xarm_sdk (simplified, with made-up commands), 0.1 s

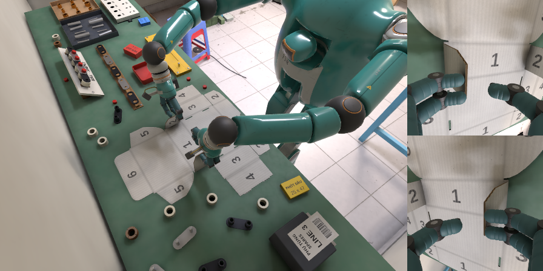R 621 -94 76, 1 42 -91, 1 -91 -42, 26, tips 0 -24 130, 12 19 129, -12 19 130. L 620 71 75, 0 -42 -91, 0 -91 42, 26, tips 0 24 129, 12 -21 130, -12 -18 128. Base. Camera 842 424 751, -32 -48 -82, -83 56 -1
right.set_servo_cartesian([621.1, -94.3, 75.7, -155.1, -0.8, 0.2])
right.set_gripper_position(175)
right.move_thumb(0.0, -24.2, 129.6)
right.move_index(11.5, 18.7, 129.3)
right.move_middle(-11.5, 19.1, 129.5)
left.set_servo_cartesian([620.1, 71.0, 74.8, 155.3, -0.2, -0.1])
left.set_gripper_position(177)
left.move_thumb(0.0, 24.1, 129.5)
left.move_index(11.5, -20.6, 130.0)
left.move_middle(-11.5, -17.8, 128.4)
base.move(0.0, 0.0, 0.0)

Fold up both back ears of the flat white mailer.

right.set_servo_cartesian([621.7, -81.5, 66.3, -147.9, -0.8, 0.1])
right.set_gripper_position(209)
right.move_thumb(0.0, -24.6, 129.4)
right.move_index(11.5, 24.7, 132.3)
right.move_middle(-11.5, 23.6, 131.7)
left.set_servo_cartesian([620.3, 57.6, 65.5, 147.6, 0.0, -0.1])
left.set_gripper_position(203)
left.move_thumb(0.0, 24.2, 129.4)
left.move_index(11.5, -23.6, 131.0)
left.move_middle(-11.5, -23.8, 132.4)
base.move(0.0, 0.2, 0.0)
